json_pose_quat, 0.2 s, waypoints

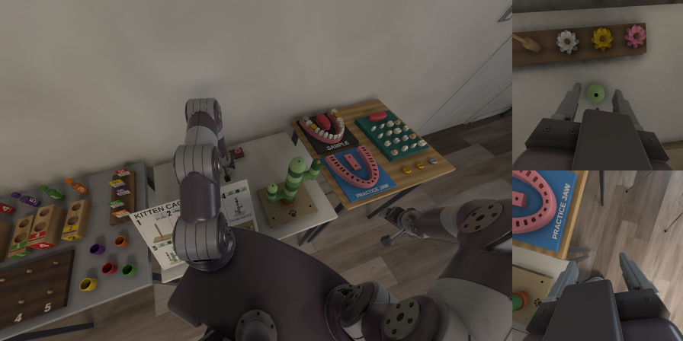R 410 -326 218, 40 -15 -90, -34 -94 1, 78. L 459 405 59, 33 18 -93, 48 -88 0, 60. Base. Head 25 57. Camera 6 30 888, 50 23 -84, 42 -91 0
{"right": {"position": [0.410, -0.326, 0.218], "rotation": [0.042, 0.961, -0.168, 0.216], "gripper": 0.078}, "left": {"position": [0.459, 0.405, 0.059], "rotation": [0.045, -0.951, -0.241, -0.187], "gripper": 0.060}, "base": [0.000, 0.000, 0.000], "head": [0.430, 0.990]}

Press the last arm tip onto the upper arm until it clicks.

{"right": {"position": [0.410, -0.326, 0.219]}, "left": {"position": [0.455, 0.402, 0.049]}, "base": [0.000, 0.000, -0.001]}
